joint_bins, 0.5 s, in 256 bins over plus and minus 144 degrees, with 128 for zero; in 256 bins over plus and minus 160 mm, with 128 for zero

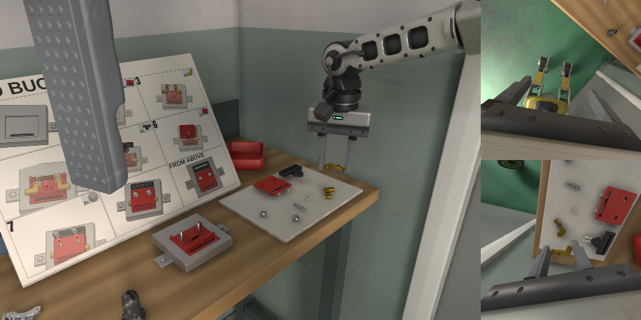R joints 5 107 -31 73 -65 72 -121, 300 -649 60, 0 0 -100, 100 8 0, 41. L joints 134 11 -85 96 -46 97 -90, 278 -22 320, 0 0 -100, 0 -100 0, 110. Torso joints 319. Camera 180 -6 369, 42 -80 -42, -89 -45 -3

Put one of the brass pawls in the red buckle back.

114 134 140 137 132 122 185 69 128 128 128 128 128 128 128 255 127
